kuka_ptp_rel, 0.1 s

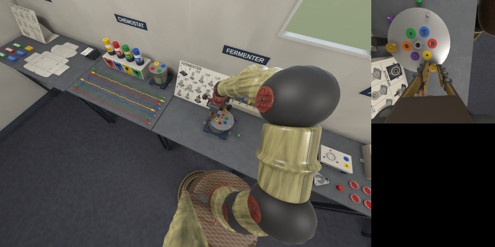R joints -25 10 32 99 1 39 120, 489 220 960, -1 0 -100, -100 9 1, 24. Torso joints 252. Base. Camera 31 219 1722, 40 17 -90, 40 -92 0

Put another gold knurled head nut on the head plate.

PTP_REL {A1 -0.01, A2 -0.21, A3 0.12, A4 0.18, A5 -0.02, A6 -0.32, A7 11.95}
GRIP(39.0)
